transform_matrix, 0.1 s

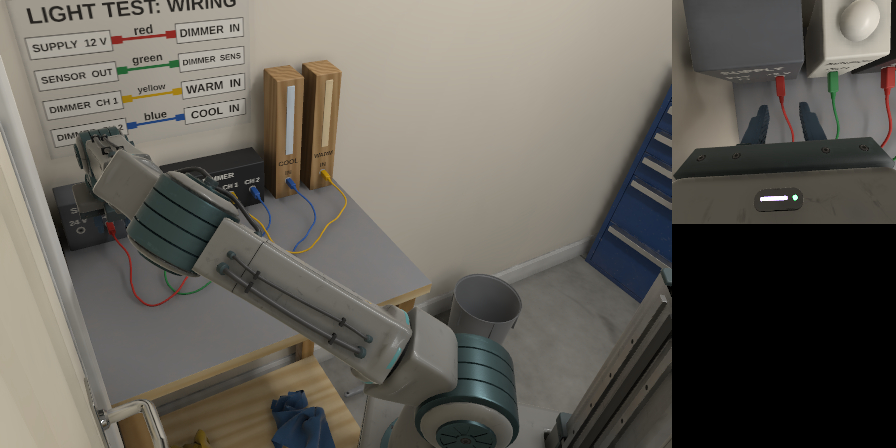R 708 -325 938, 25 -29 -92, -76 -65 0, 39. Base. Camera 183 407 1616, 10 -78 -62, -98 -19 8
matrix: 0.603 -0.757 0.252 0.708 -0.701 -0.653 -0.285 -0.325 0.381 -0.005 -0.925 0.938; gripper: 0.039
base: 0.000 0.000 0.000

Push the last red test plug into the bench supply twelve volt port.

matrix: 0.603 -0.758 0.249 0.670 -0.702 -0.652 -0.286 -0.299 0.379 -0.003 -0.925 0.979; gripper: 0.070
